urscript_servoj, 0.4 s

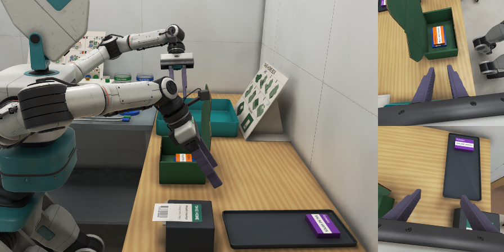R joints 128 51 -120 107 -95 65 57, 571 -264 122, 54 -1 -84, -3 -100 0, 99. L joints 123 55 -106 82 -45 85 -63, 499 233 200, 5 -55 -83, -100 -1 -6, 31. Torso joints 237. Camera 431 -1148 564, 7 94 -33, 100 -7 3
servoj([2.2318, 0.8933, -2.0968, 1.8632, -1.6561, 1.1337, 0.9988]) # right
rq_move(59) # right
servoj([2.1409, 0.9613, -1.8557, 1.4249, -0.7888, 1.4842, -1.0943]) # left
rq_move(192) # left
set_torso([0.237])

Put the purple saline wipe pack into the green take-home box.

servoj([2.1052, 0.8308, -2.0924, 1.5828, -1.7473, 0.9278, 0.8629]) # right
servoj([2.1411, 0.9603, -1.8556, 1.4240, -0.7885, 1.4850, -1.0942]) # left
